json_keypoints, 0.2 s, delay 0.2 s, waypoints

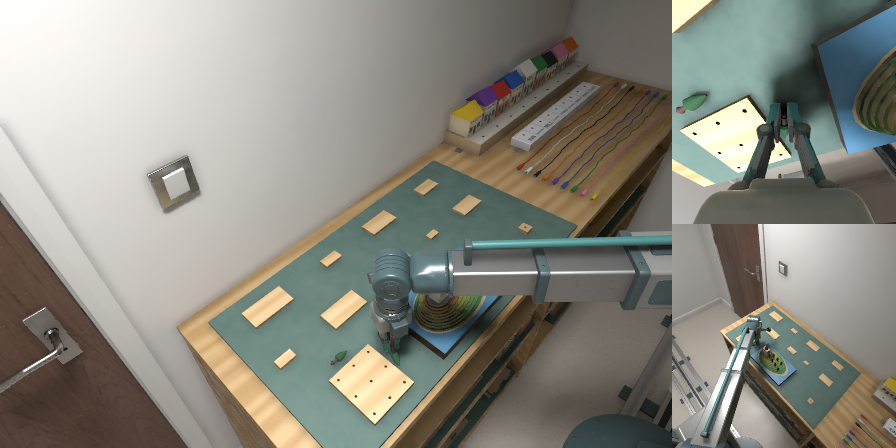R 584 439 859, 0 0 -100, -40 -91 0, 8. Base. Camera 247 843 1696, 56 -48 -68, -69 -72 -7
{"arm": {"points": [583.4, 438.9, 978.9, 589.2, 451.7, 858.9, 577.9, 426.1, 858.9]}, "base": [0.0, 0.0, 0.000]}

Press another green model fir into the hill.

{"arm": {"points": [584.2, 424.2, 995.4, 588.3, 433.7, 875.4, 580.3, 415.2, 875.3]}, "base": [0.2, 0.3, 0.000]}
